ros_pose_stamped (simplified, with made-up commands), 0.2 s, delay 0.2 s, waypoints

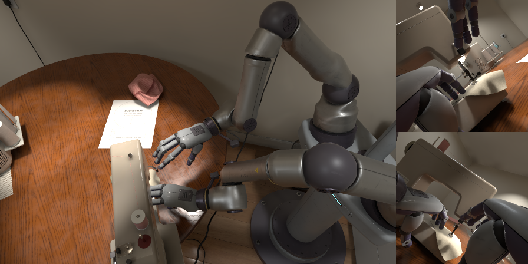R 623 -141 123, 60 16 -78, 76 20 62, 106, tips 16 -12 136, 28 115 137, 5 116 138, -18 116 134. L 705 -54 56, 61 -20 -77, -73 24 -64, 79, tips 17 -4 137, 27 -99 138, 6 -99 138, -16 -99 134. Camera 648 291 811, -14 -61 -78, -97 26 -2
right_pose: {position: {x: 0.6231, y: -0.1409, z: 0.1232}, orientation: {x: 0.578, y: 0.747, z: 0.260, w: 0.201}}
right_gripper: {position: 0.1056}
right_thumb: {thumb_x: 0.0164, thumb_y: -0.0122, thumb_z: 0.1357}
right_index: {index_x: 0.0284, index_y: 0.1151, index_z: 0.1372}
right_middle: {middle_x: 0.0055, middle_y: 0.1158, middle_z: 0.1378}
right_ring: {ring_x: -0.0176, ring_y: 0.1158, ring_z: 0.1339}
left_pose: {position: {x: 0.7051, y: -0.0540, z: 0.0565}, orientation: {x: -0.550, y: 0.762, z: -0.276, w: 0.203}}
left_gripper: {position: 0.0788}
left_thumb: {thumb_x: 0.0166, thumb_y: -0.0037, thumb_z: 0.1368}
left_index: {index_x: 0.0269, index_y: -0.0992, index_z: 0.1380}
left_middle: {middle_x: 0.0055, middle_y: -0.0990, middle_z: 0.1378}
left_ring: {ring_x: -0.0161, ring_y: -0.0995, ring_z: 0.1338}

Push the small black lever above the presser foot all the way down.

right_pose: {position: {x: 0.6278, y: -0.1409, z: 0.1184}, orientation: {x: 0.578, y: 0.747, z: 0.261, w: 0.200}}
right_thumb: {thumb_x: 0.0164, thumb_y: -0.0121, thumb_z: 0.1357}
right_index: {index_x: 0.0284, index_y: 0.1147, index_z: 0.1373}
left_pose: {position: {x: 0.7045, y: -0.0538, z: 0.0534}, orientation: {x: -0.552, y: 0.762, z: -0.273, w: 0.201}}
left_gripper: {position: 0.0748}
left_thumb: {thumb_x: 0.0168, thumb_y: -0.0041, thumb_z: 0.1367}
left_index: {index_x: 0.0259, index_y: -0.0937, index_z: 0.1381}
left_middle: {middle_x: 0.0055, middle_y: -0.0972, middle_z: 0.1378}
left_ring: {ring_x: -0.0167, ring_y: -0.1001, ring_z: 0.1338}
